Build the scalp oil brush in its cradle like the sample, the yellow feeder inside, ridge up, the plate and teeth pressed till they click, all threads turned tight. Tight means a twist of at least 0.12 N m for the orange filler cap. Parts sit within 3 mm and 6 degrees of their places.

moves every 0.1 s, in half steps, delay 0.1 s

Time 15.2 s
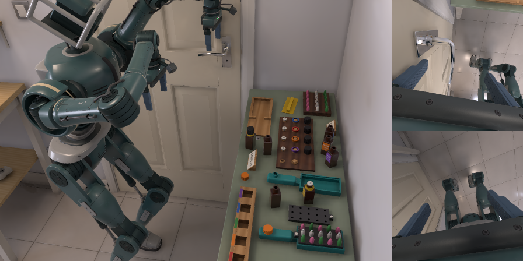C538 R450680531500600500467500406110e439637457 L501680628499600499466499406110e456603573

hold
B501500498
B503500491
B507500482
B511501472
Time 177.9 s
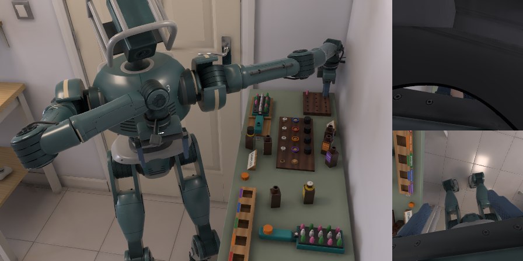C538 R463680452500600500403500475110e395637421 L617734603500600500481500402019e574662544

L500500500500500500487
hold
hold
hold
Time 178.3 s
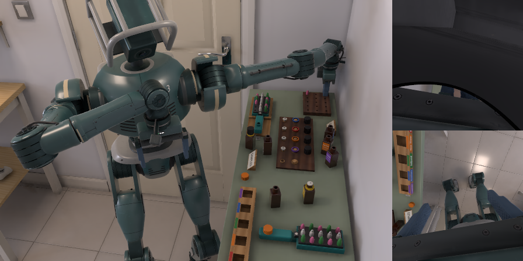C538 R463680452500600500403500475110e395637421 L617734603500600500481500402011e574662544

L500498500
L500490500
L500480500
L500472500
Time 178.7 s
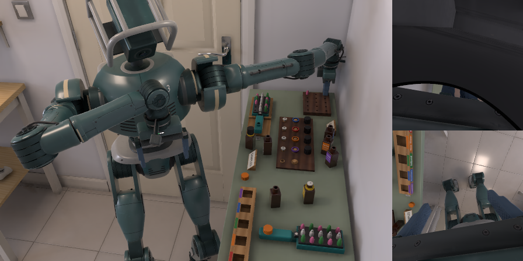C538 R463680452500600500403500475110e395637421 L617732603500600500481500402010e574662544

L498462499
L480448495
L456440488
L431458480
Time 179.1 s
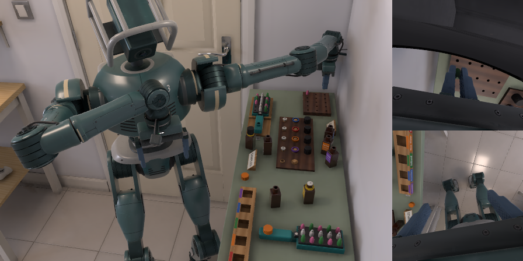C538 R463680452500600500403500475110e395637421 L614723602500600500481500402010e575657541

L410484472e498426445
L400500468
L397502469
L399502470
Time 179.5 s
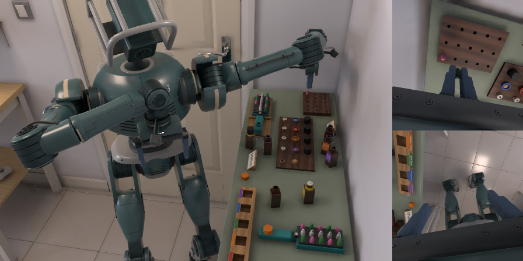C538 R463680452500600500403500475110e395637421 L595719596501600500481500402010e575642529

L401500471
L401500471
L397500469
L399500470502502501500
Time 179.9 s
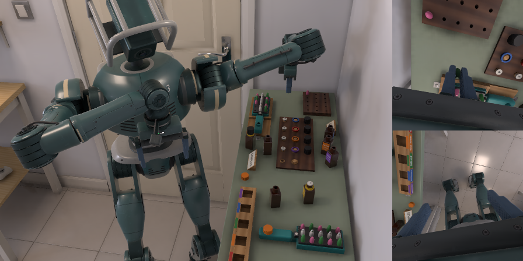C538 R463680452500600500403500475110e395637421 L573719589501600500481500402010e572634522

L399502470
L402502469
L407502473
L424502478
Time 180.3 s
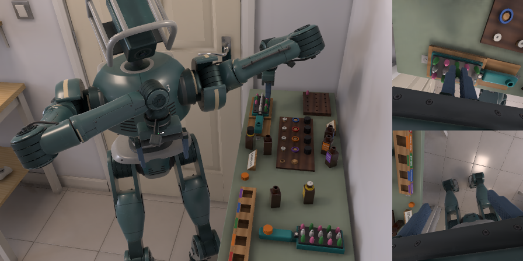C538 R463680452500600500403500475110e395637421 L551720583501600501480501402010e571630519

L446506484
L472504493
L492502498
hold
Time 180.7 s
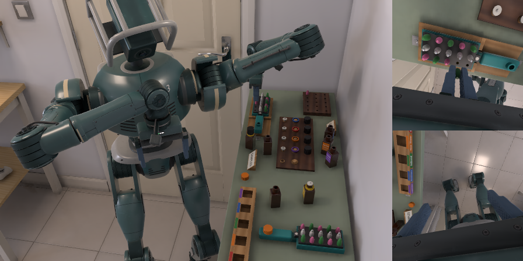C538 R463680452500600500403500475110e395637421 L541720580500600500480500402010e571630520

hold
hold
hold
L502514501
L501528503
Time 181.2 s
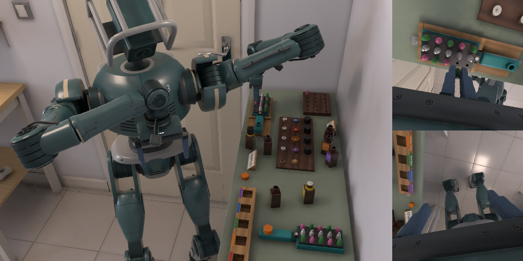C538 R463680452500600500403500475110e395637421 L541721580500600500480500402010e571630520

L499530502
L500522500
L500516500
L500514500
